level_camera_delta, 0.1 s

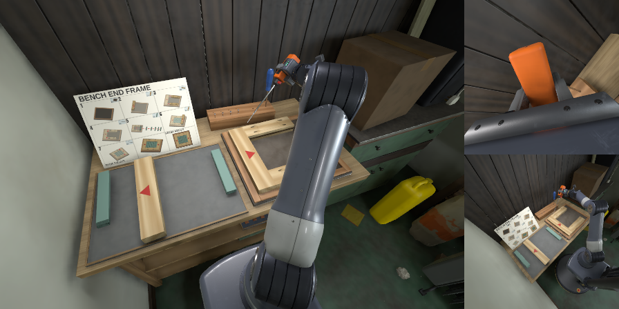R 216 399 821, -25 34 90, 77 63 -2, 42. Base. Head -20 49. Camera 680, 0 75 66, 100 0 0

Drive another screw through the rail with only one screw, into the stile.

R552539512485515511490 E501499
